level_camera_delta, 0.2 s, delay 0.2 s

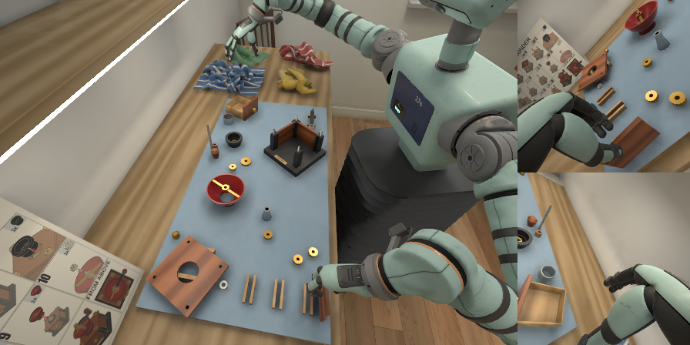R -53 392 874, 0 100 0, -94 0 -34, 81, tips 13 -10 103, 18 89 104, 3 90 105. L 132 503 146, 0 100 0, 100 0 -9, 20, tips 12 -23 105, 18 -55 106, 3 -55 105. Camera 594, 0 76 66, 100 0 0

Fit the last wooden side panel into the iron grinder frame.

R500500500 L501520502500500500484t500490500i500510500m500508500
